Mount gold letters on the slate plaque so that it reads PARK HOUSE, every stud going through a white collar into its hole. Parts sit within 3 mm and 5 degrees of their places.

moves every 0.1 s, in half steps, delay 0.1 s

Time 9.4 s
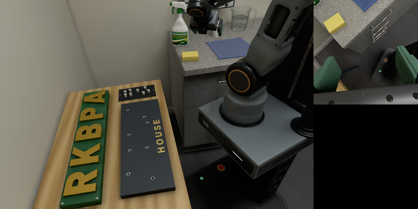C541 R547595471532575558589498454094e579524381

hold
B499500495
B497500484
B494500467
B491500451
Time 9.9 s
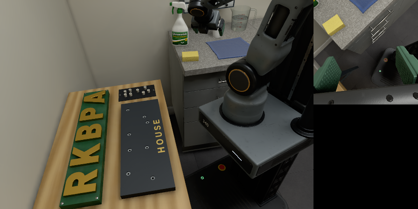C541 R551595473534575557587498450094e579524381

R501500501 B488501440
B487501433
R503500500 B486501430
B486501430
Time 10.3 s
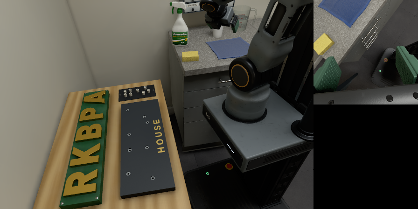C541 R568595479543575550577498437094e579524383

B487501435
B489501443
B491501456
B494500469
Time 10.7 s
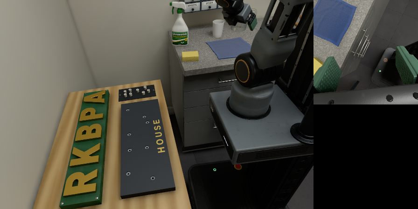C541 R587595482552575541564498423094e581524385

R499500501 B497500487
R496500501 B498500504
B496500521
B493500537
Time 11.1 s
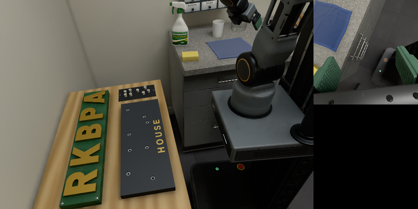C541 R590595482553575540562498422094e582524386

B490500552
R499500499 B488499562
B487499569
B486499572
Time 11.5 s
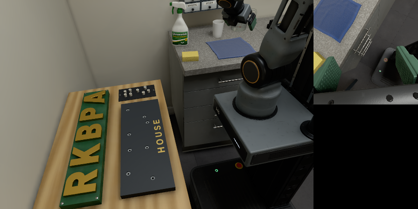C541 R581595481545575549575498434094e591524385

B486499570
B487499564
B489499556
B491500543
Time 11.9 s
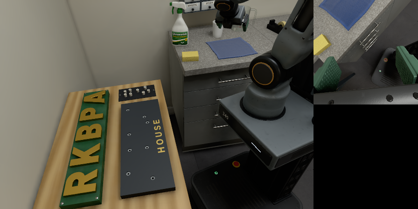C541 R573595478535575556587498450094e600524386

B494500527
hold
R501500501
hold
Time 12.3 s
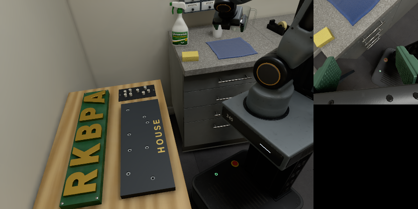C541 R571595477532575558589498454094e603524387

hold
hold
hold
hold
R500506500e500506500
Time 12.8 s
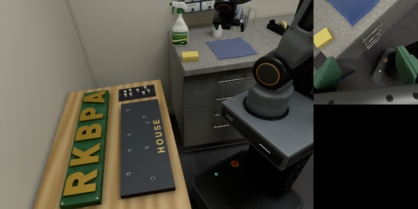C541 R571595478532575558589498454094e603524387

R500518500e500518500
R500532500e500534500
R500544500e500542500
R500552500e497542503
